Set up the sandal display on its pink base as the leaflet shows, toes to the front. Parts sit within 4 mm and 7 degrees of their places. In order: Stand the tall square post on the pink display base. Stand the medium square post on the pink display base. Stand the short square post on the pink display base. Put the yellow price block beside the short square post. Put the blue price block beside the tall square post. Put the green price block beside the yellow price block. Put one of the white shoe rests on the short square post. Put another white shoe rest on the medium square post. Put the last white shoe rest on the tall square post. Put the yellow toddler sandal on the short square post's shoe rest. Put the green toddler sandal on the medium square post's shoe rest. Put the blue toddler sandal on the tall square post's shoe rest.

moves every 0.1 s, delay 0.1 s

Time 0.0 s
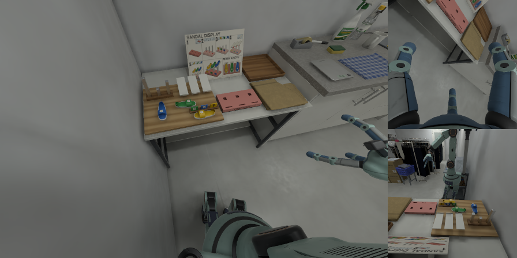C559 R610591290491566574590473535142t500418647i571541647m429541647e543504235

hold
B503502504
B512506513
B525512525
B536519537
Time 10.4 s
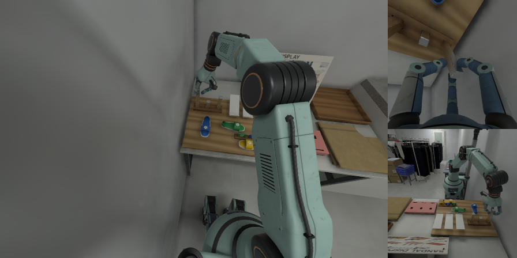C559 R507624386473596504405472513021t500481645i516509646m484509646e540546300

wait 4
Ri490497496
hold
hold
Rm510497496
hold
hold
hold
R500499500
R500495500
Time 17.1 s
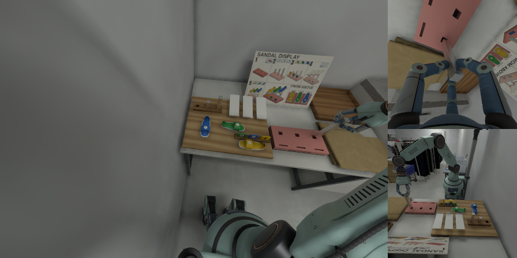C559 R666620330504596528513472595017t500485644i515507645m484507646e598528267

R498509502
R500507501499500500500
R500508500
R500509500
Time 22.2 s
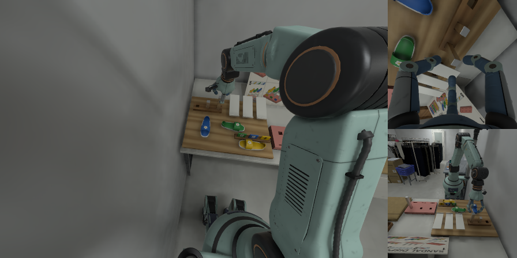C559 R537624377504596527513473595050t500467647i528516646m471516646e547526284

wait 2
R500504501500501500500t500512500i490495500m510495500
R500509503
R500514505t500512500i490494500m511494500
R500517506i495497500m505497500
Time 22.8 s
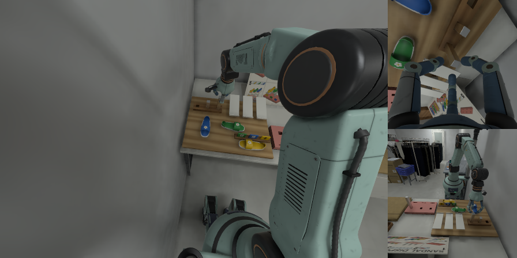C559 R537627378504596527514473595031t500477647i520512647m479512647e546528286

R501518505t500504499i495497498m505497498
R501517504t500504500i496498500m504498500
R500514503t500502500i500500501m501500500
R500511502t500502499i496498499m504498499
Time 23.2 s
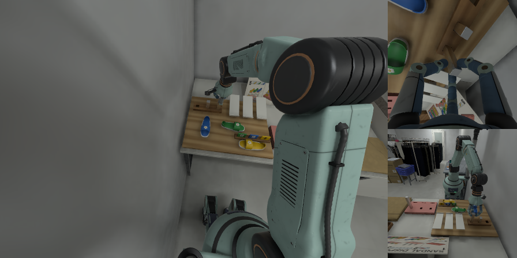C559 R538634380504596527514473595021t500483646i517509647m483509647e546532290

R500506502t500504498i492496496m508496496
Rt500506497i489494494m511494495
Rm510495495
Ri490496495
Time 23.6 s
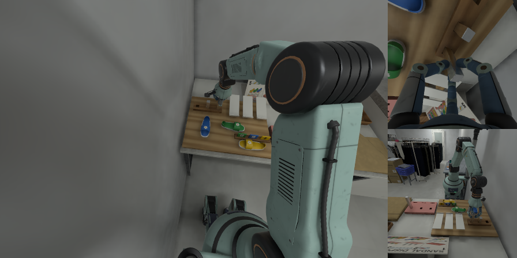C559 R538636381504596527514473595017t500485645i516507646m484508646e546533290

hold
Rm510497496
hold
hold
hold
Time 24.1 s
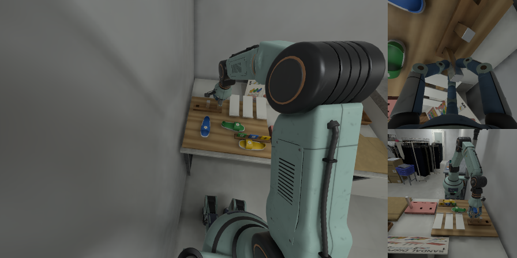C559 R538636381504596527514473595017t500485645i516507646m484508646e546533290

Ri490497496
R500497500
R500493500
R500487500
R500484500
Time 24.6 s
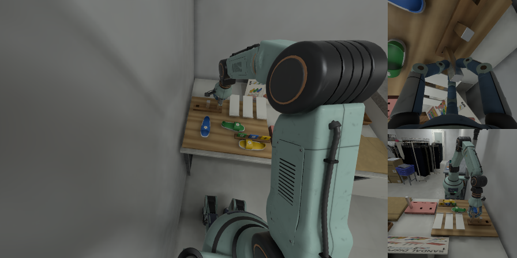C559 R538634381504596527514473595017t500485645i516507646m484508646e546532289

R500486500500501500500
R500490500
R500495500
hold
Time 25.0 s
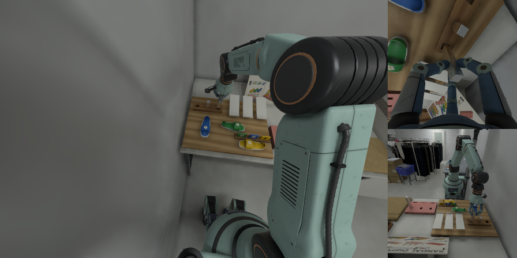C559 R538629381504596527515472595017t500485645i516507646m484508646e546530288

hold
R502494499
R505487498
R516480493m510497495
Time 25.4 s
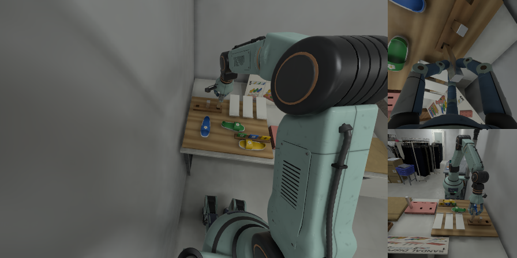C559 R538627380504596527515473595017t500485645i516507646m484508646e547529286

R528476487
R539478482500499500500
R545483480i490498496
R548489479
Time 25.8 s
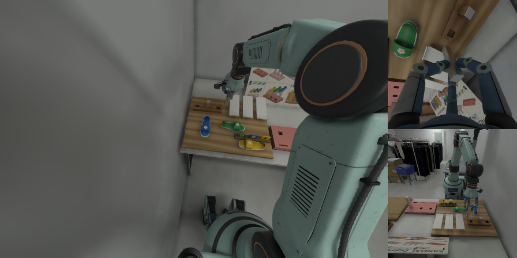C559 R552618374504596528514472595017t500485645i516507646m484508645e553521278

R549492478500500499500m510497496
R549495478
R548497478
R550499477
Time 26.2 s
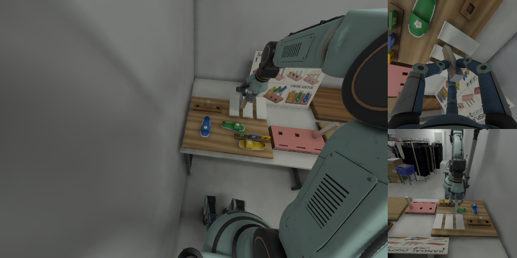C559 R573615365504596528513472595017t500486645i516508646m484508646e560517270

R549500478500500499500
R549501478
R549502478
R550503478500500499500
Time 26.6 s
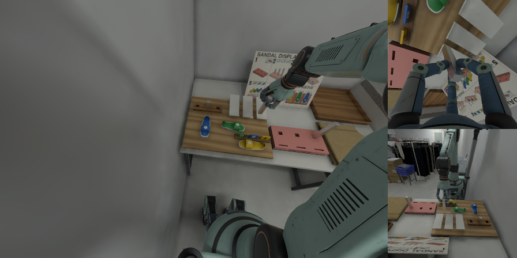C559 R595615355504596528513472595017t500486645i516508646m484508646e565515266

R549505478
R549506477
R549507477500499499500
R549509478
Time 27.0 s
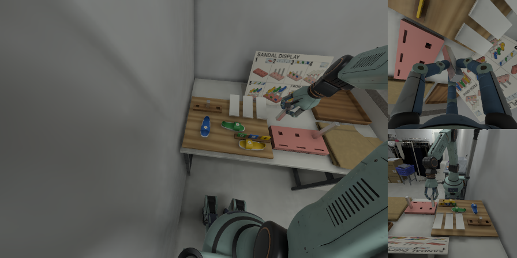C559 R617618345505596528512471595017t500486645i516508646m484508646e573516265

R548511479
R545514479m511498496
R540516481501500499500
R528517487m511497495
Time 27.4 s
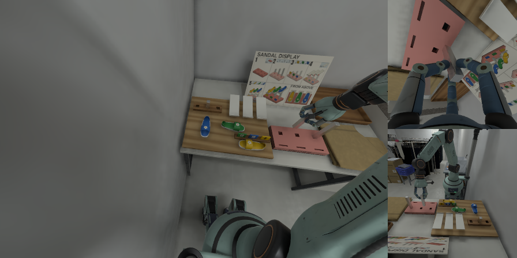C559 R637623336505596528511471595017t500486645i516508646m484508646e582520266

R516517493t500504498
R506515497
R501512499
R500506500
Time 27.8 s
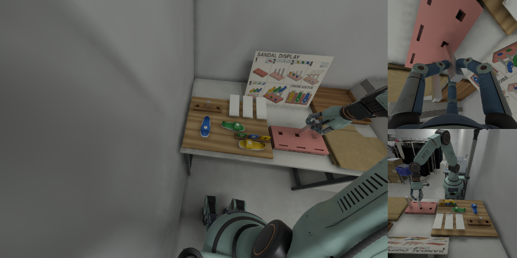C559 R643630333505596529511470595017t500486645i516508646m484508646e586522267

R499502500
Ri489497495
hold
hold
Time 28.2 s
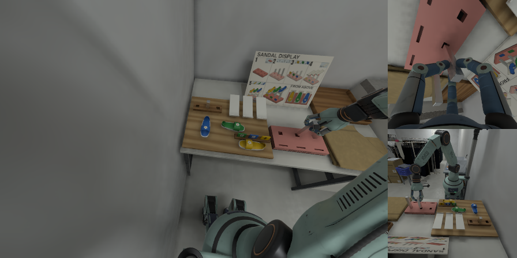C559 R643631333505596529511470595017t500486645i516508646m484508646e586523268

R499503500
R499506501500500501500
R499507501
R500507500
R500508499
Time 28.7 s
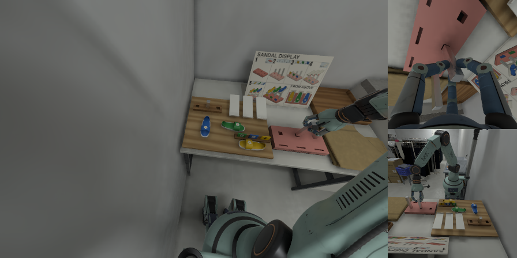C559 R643634333504596529511471595017t500486645i516508646m484508646e587524269

R500508500m511497495
R500510500
R500512500
R500511500
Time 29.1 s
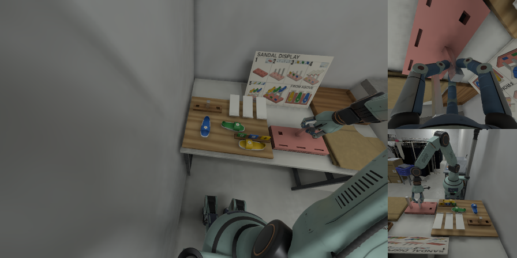C559 R643638333504596529511471595017t500486645i516508646m485508646e589526270

R500508500i489498495
hold
hold
Ri489497495
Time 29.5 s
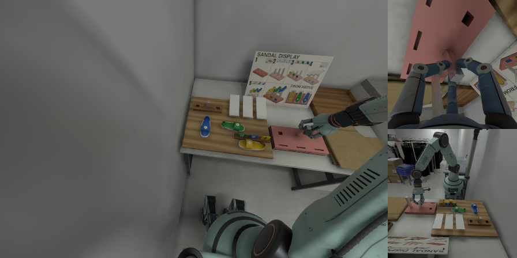C559 R643641333505596529511471595017t500486645i516508646m485508646e590526271

hold
Rt500503499i492498497m508498497
R500501500t500501500i497499499m503499499
Rt500499500i501501500m499501500
Rt500497500i503502500m497501500
Rt500494500i504502500m496502500
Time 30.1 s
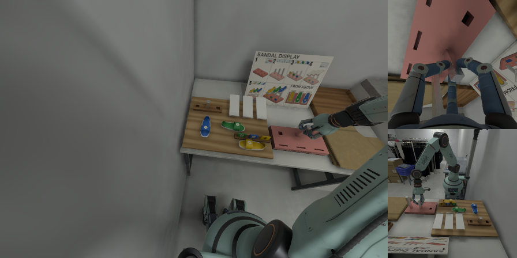C559 R643641333505596529511470595020t500485645i517509646m483509646e590526271

R500500500t500484501i513508500m487508500
R500498500t500485501i510506500m489507500
R500493499t500489501m493505500
R499487498
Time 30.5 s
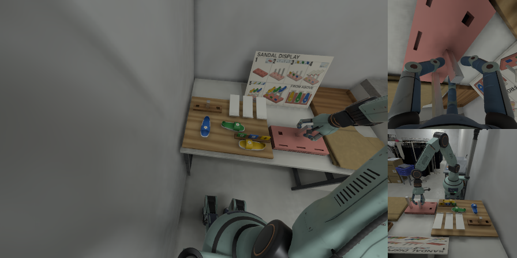C559 R643640333504596529511471595046t500470646i527515646m472515646e589526271

R497479497
R493472498
R481470503501500498500
R467473509502500496500
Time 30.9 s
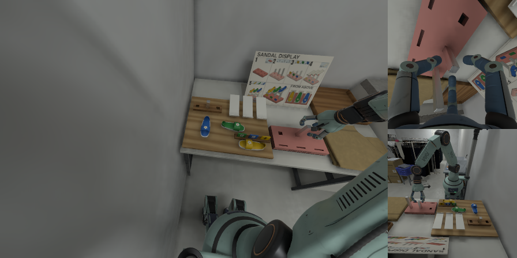C559 R640630332505595529511470595049t500468646i528516646m472516646e583520266

R458479513504501495500
R453484515506501494500
R451489516507501494500
R451492517508501496500
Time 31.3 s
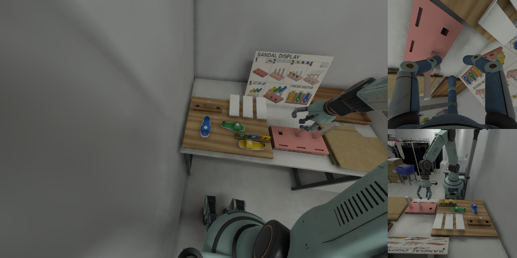C559 R622622338514592536510462592049t500468646i528516646m472516646e569513260

R450494518508500498500
R451496518508499499500
R451498518507499501500
R451499519506499503500
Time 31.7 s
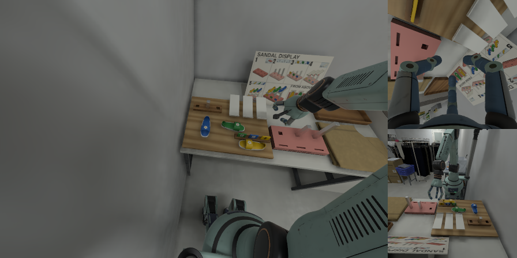C559 R600619346517587547508451587049t500468646i528516646m472516646e561510256

R450500520504499505500
R450501520503499506500
R451502520501499506500
R451503520498499506500
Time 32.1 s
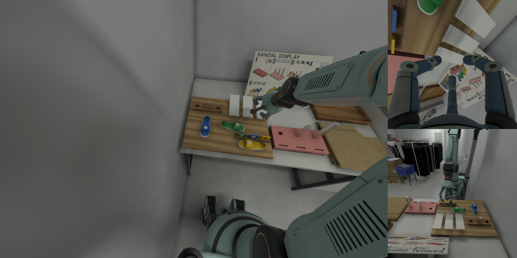C559 R579619355511585552511447584049t500468646i528516646m472516646e558511259

R450504520496498506500
R451504521495499505500
R451506521493499504500
R451507521491499503500
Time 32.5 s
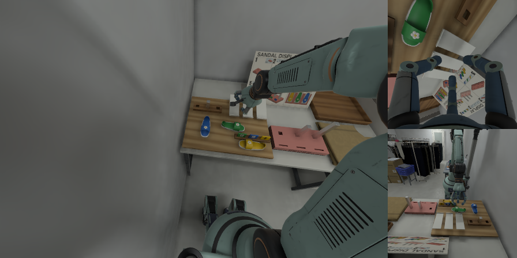C559 R557621364504589546513454588049t500468646i528516646m472516646e553515267

R451508521491500502500
R451510522491501501500
R453512521491500499500
R456514520493500499500
